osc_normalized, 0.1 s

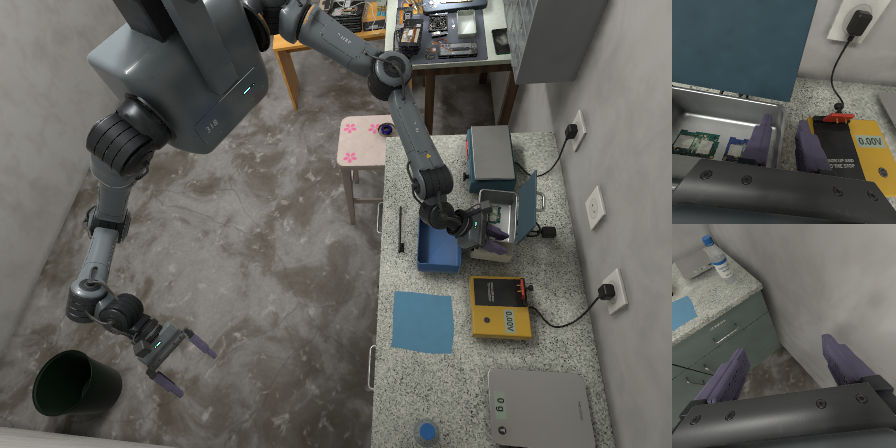R 332 -528 215, 78 -5 -63, -4 -100 3, 94. L 751 167 115, 76 32 -57, 39 -92 -1, 32. Base. Camera 821 -385 1148, -40 31 -86, 80 58 -16

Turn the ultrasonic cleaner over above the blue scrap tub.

[0.000, 0.000, 0.000, 0.000, 0.000, 0.000, -1.00, 0.008, 0.004, -0.032, 0.000, 0.000, 0.000, 0.31, 0.000, 0.000, 0.000]
